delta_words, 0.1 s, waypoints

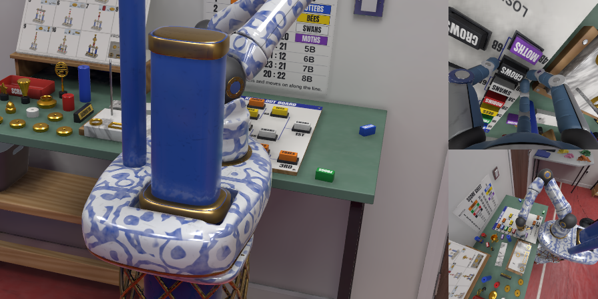R -31 726 1703, -2 100 -3, -97 -2 24, 38, tips 0 -53 147, 10 10 146, -10 9 146. Base. Camera 764, 2 43 90, 100 -4 0

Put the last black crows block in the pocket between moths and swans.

R up 1 tipright 1 open 5t500495500i501501500m499501500 B500499500
